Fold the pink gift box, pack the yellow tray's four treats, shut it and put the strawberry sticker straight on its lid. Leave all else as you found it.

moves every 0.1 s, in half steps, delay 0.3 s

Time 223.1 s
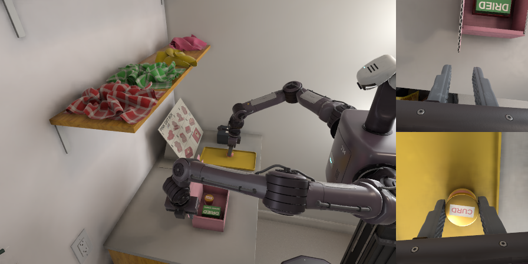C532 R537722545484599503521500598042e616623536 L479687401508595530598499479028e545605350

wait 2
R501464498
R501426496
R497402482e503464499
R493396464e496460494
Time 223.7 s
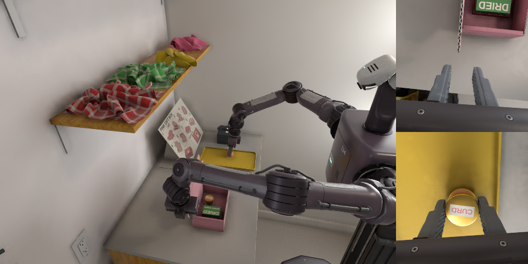C532 R537722545485599503521500598042e616623536 L479687401508595530598499479028e545605350

R482418431e480470489
R476454400e465484484
R468480384e451488478
R469494381e444494473
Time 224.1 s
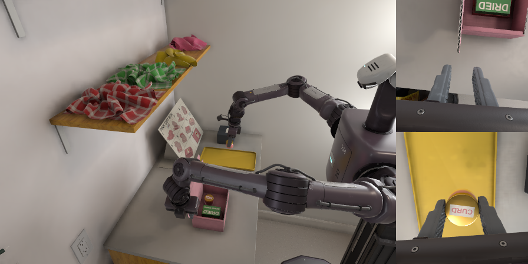C532 R535701540484599504521500598042e619616536 L479687401508595530598499479028e545604350

R470498379e437494467
R472500379e435496462
R471500381e429498454
R471500381e432500451
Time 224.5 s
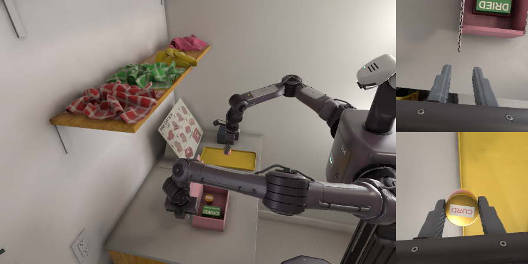C532 R528697514484599504521500598042e611613532 L479687401508595530598499479028e545605350

R469498381e431500442
R471500383e429502433
R471498383e433504428
R471502383e436506420
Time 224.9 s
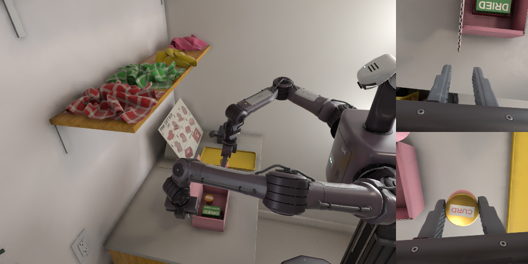C532 R523698491484599504521500598042e597612523 L479687401508595530598499479028e545605350

R473520390e441518418
R477542404e451526423
R489574444
R498596480
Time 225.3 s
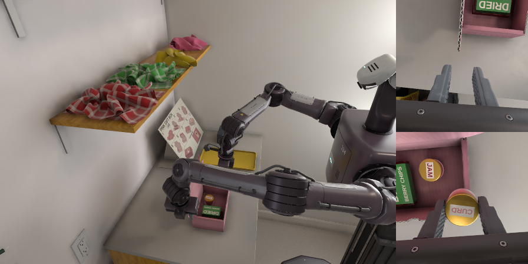C532 R516698465485599504521500598042e583612507 L479687401508595530598499479028e545604350

R504586499
R505562504
R503530503
hold
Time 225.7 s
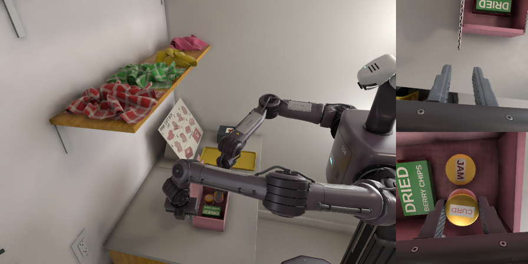C532 R513716450485599504521499598042e575621495 L479687401508595530598499479028e545605350

hold
hold
hold
hold
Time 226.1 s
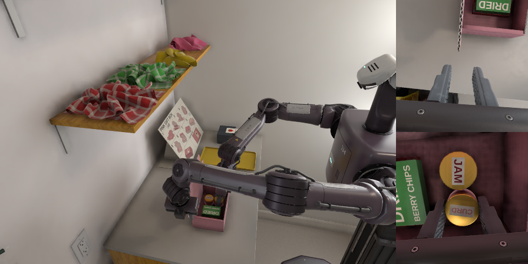C532 R513722450484599504521500598042e575626494 L479687401508595530598499479028e545604350

R503498503
R504500506
hold
hold
R502498501
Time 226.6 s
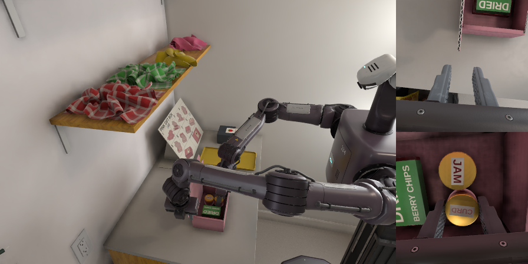C532 R513722451484599504521500598042e575626495 L479687401508595530598499479028e545604350

hold
R502498501500500500515
hold
hold
R504498499
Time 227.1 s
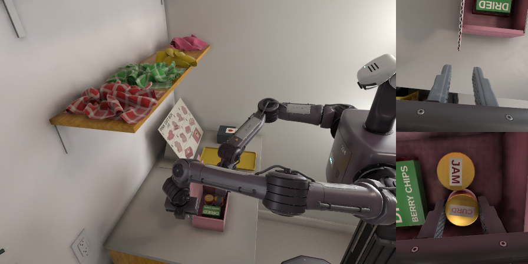C532 R513722451484599504521500598042e575626495 L479687401508595530598499479028e545604350

hold
hold
R502484501
R501454503e501474503
R503420503e506454508
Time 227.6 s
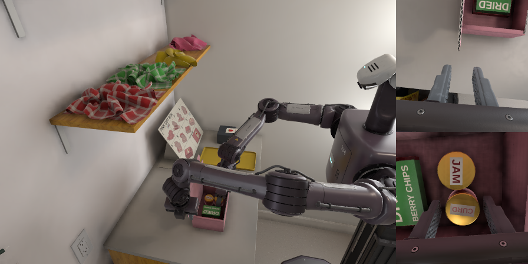C532 R513722451484599504521500598057e575626495 L479687401508595530598499479028e545604350

R504394506497498501500e510448514
R508388521492492504500e527448540
R516400549482480509500
R520416576472470514500
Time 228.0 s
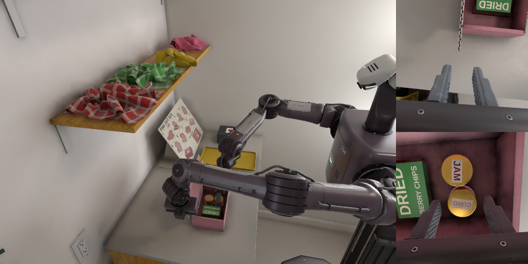C532 R513713451484599503521500598057e576620496 L479687401508595530598499479028e545605350

R520432593466462520500
R511444588460452533500
R488454568452444550500
R467458548450440562500e586544553
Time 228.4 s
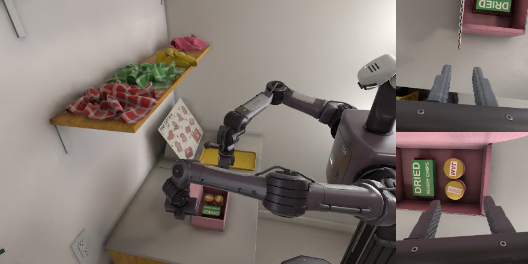C532 R515691461478597488507513599057e588611514 L479687401508595530598499479028e545604350

R455462529452442571500
R449466515455444574500
R447470508455448574500
R453476503459454569500
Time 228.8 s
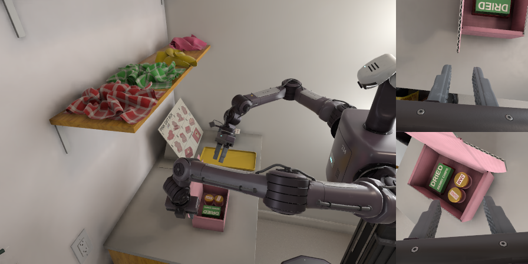C532 R514681476464579450466538586057e613619534 L479686402508595530598499479028e545605350

R465486499467464555500
R474490496474472542500
R477488493477476537500
R483490494482480530500
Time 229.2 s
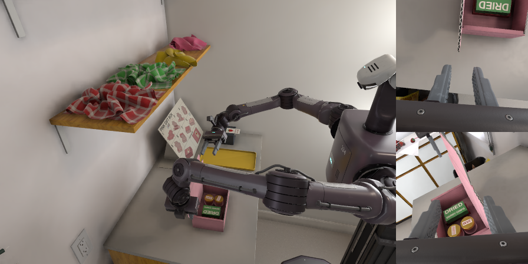C532 R501673480464527411413525543057e608632532 L479687401508595530598499479028e545605350

R494496494491490516500
hold
hold
hold
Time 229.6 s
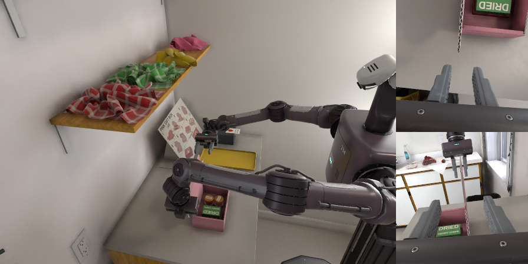C532 R496671480477504403403506524057e594642519 L479687401507595530598499479028e545605350

hold
hold
R502498494
R504498493
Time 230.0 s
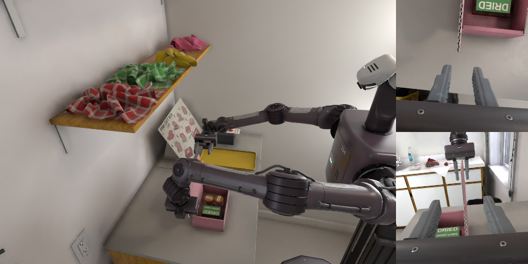C532 R495671480479500402402502521057e593643518 L479687401508595530598499479028e545605350

hold
hold
hold
R503498497
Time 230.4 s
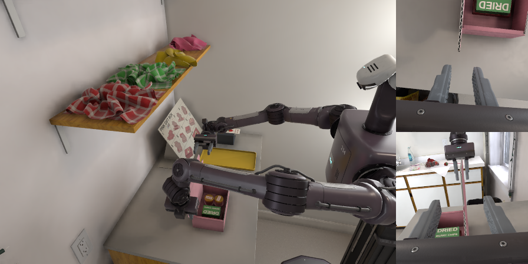C532 R495671479479500402402503521057e593643518 L479687401508595530598499479028e545605350

R499498483500500500471 L506502508
R493496456499500497500 L507506530499500497500
R489496437 L509508543
R487496437 L511510544499502497500
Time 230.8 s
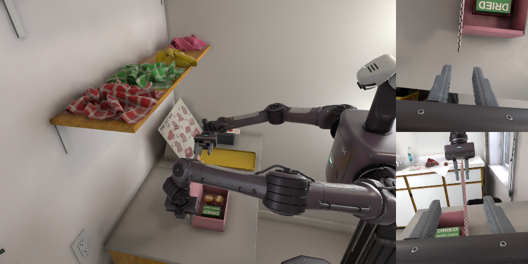C532 R495671479479500402402503521057e593643518 L479687402508595530598499479028e545605350

R492496453500502500500 L508508532
R499496477 L506502515501500498500
hold
hold
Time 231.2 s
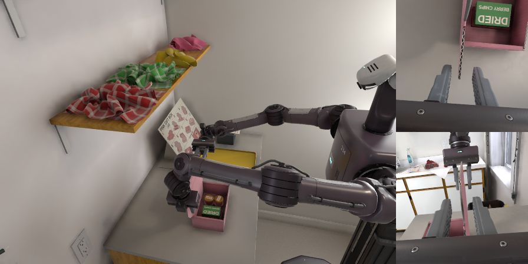C532 R492671466479500402402504521028e591644516 L480689411510595529597497478028e544607357

R503498497
hold
hold
L504500495
hold
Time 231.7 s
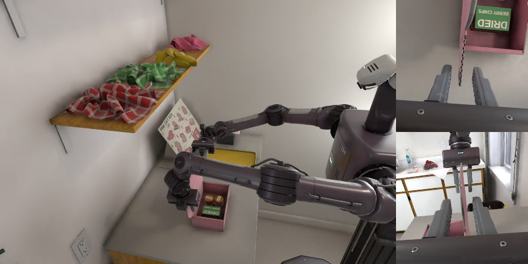C532 R492670465478500402403504522028e591644516 L480689412511595529597496478028e544607360

hold
L505498497
hold
R504498499500500500472 L505498497500500500472
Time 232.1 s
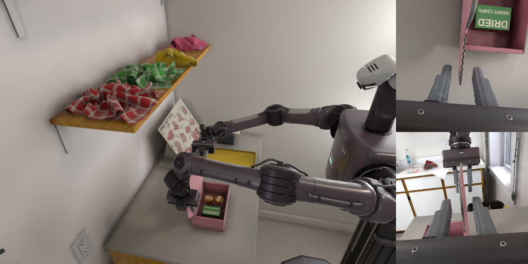C532 R492671465478500402402504522028e591644516 L480689411511595529597496478028e544607359

hold
hold
hold
hold
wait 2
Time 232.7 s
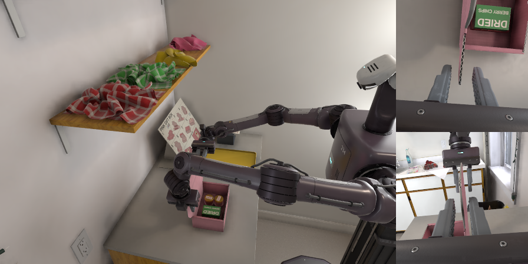C532 R492671465478500402402504522011e591644516 L480689411511595529597496478026e544607359

hold
R505498497501500503500
R505498497502500507500
R510498495506500519500 L507500498500500500500
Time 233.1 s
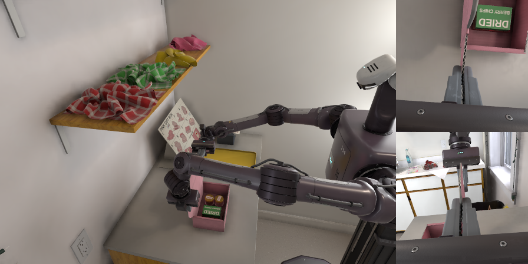C532 R492671465478500402403504522002e591644516 L480689411510595529597496478002e544607359

R516498495509500537500 L507500498499500502500
R523500493514500555500 L509500497501500504500
R526504492519498571500
R526508492520498587500 L509500497501500503500
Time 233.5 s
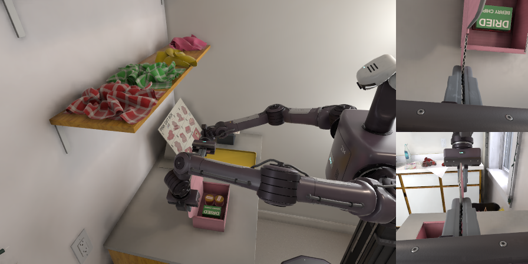C532 R493671465478500402403493522002e592644517 L480689411510595529597497478002e544607359

R526514492523500598500 L508500496501500503500
R526520492525500605500 L508500496501500503500
R521524492527500605500 L507498498501500503500
R516526495527500605500e482514477 L507498498501500503500
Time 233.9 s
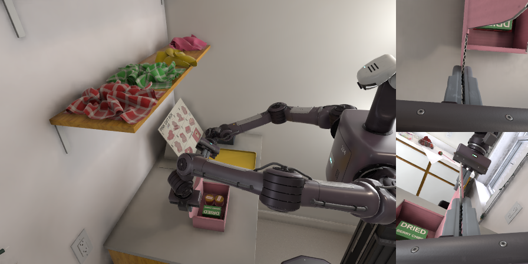C532 R498672464478500402424438517002e596644521 L481689411506595530598501478002e545606354

R508526496525500603500e474522469
R501526498526500601500
R496524499525500597500
R494520500520500587500
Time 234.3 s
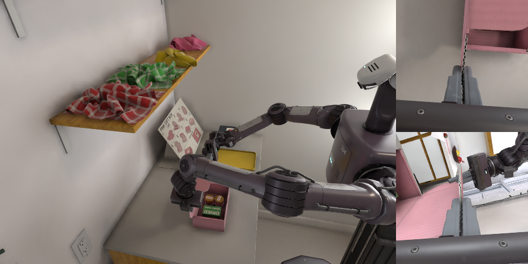C532 R502677463478499402493400502002e596645520 L482689411503595530597504478002e545606350

R494516500517500571500
R496510499514502549500
R499504497505502523500
hold
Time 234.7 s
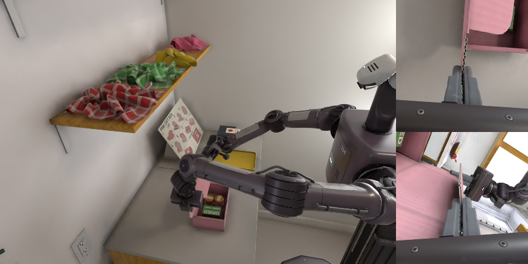C532 R500682463479500402559420488002e592651513 L482689411503595530597504478002e545606350

R503500497
hold
R505500497499502497540
R505498497498502493540
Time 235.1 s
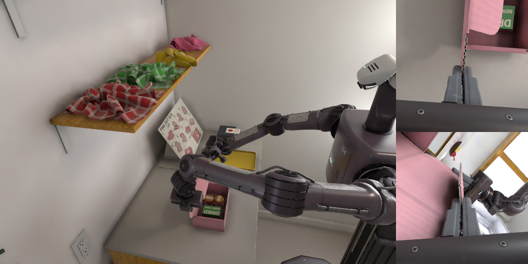C532 R499683463479500402571432485002e590654509 L482689411503595530597504478002e545606350

R508496496495500477540
R510488495488500448540
R512480495481502422540
R514474496478502407535
R512474502477500402500
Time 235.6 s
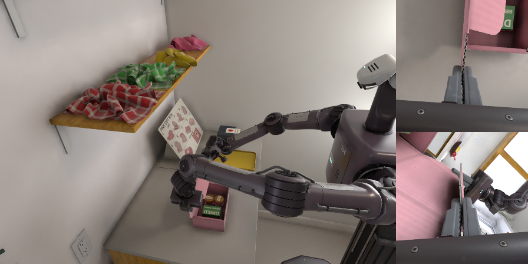C532 R499683463479500402569429485003e591653511 L482689411503595530597504478002e545606350

R508472515480500407500
R508474534482500414500
R511478558481500422500
R513482576484500427500
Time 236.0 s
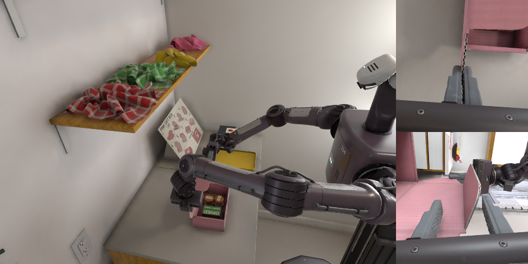C532 R501679463478500402505400499059e595646519 L482689411504595530597503478002e545606350

R515490585487502431500
R507498576500508435500
R499514554529520436500
R493522535553528435500
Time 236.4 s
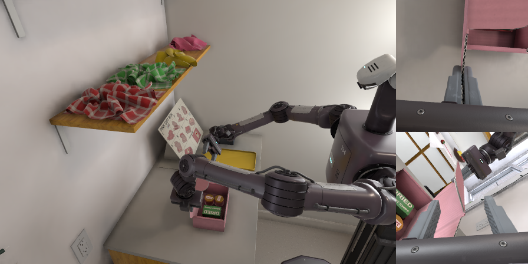C532 R503674475478500402446417512059e601644524 L482689411504595530597503478002e545606350

R494530525564530439500e487374496
R494532517574530442500e465384465
R496534513579530439500e436398433
R494530506577528443500e411426404
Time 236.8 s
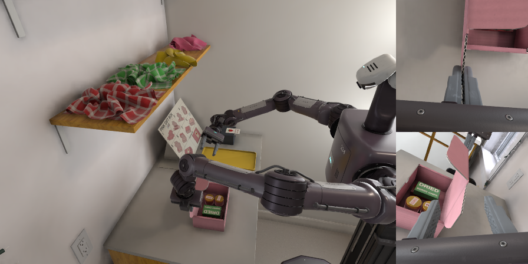C532 R502677489471531409413452512059e604627529 L482689411504595530597503478002e545606350

R490524480565522454500e405466391
R488522448547516467500e413498394
R488518433525508483500e436514418
R491512438e464514450
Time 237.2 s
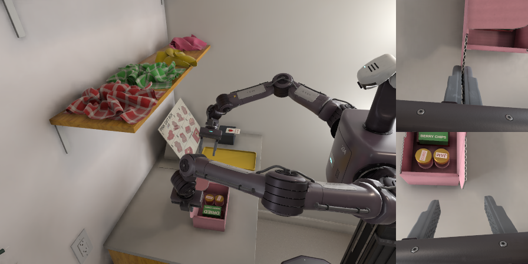C532 R501685493480584450402486516059e593605518 L482689411504595530597503478002e545606351

R497506465
hold
hold
hold
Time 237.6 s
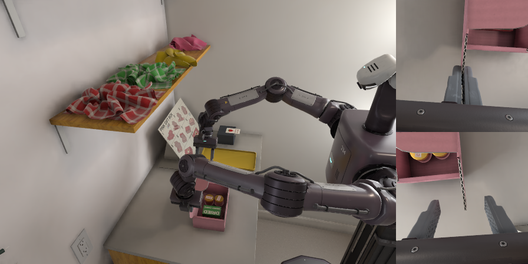C532 R498688483491595471402497522059e582605503 L482689411504595530597503478002e545606351

hold
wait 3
R506498500500500500460
R506498500500500500460
R504498501500500500460
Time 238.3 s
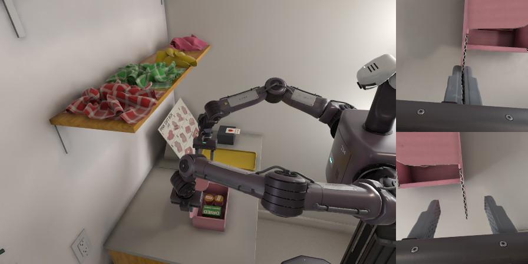C532 R497689480491595471402497521059e581605502 L482689411504595530597503478002e545606350

R502498501500500500460
R504500499500500500460
R505500497500500500472
hold
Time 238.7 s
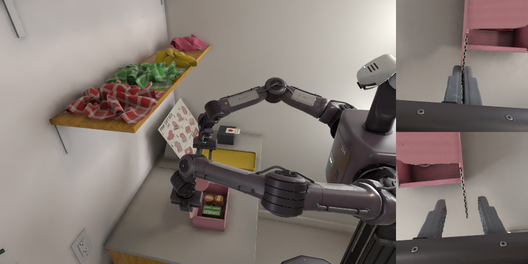C532 R497689480491595471402497521035e581605502 L482689411504595530597503478002e545606350

hold
hold
hold
R507500498500504500500 L507500498500496500500
